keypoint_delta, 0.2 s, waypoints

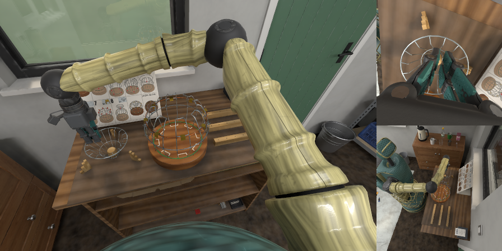R -376 473 418, -1 100 0, -25 0 97, 10. Base. Head -9 44. Camera 1458, 0 70 72, 100 0 0

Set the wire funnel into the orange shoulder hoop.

R498520500500500501500500501 B500500500
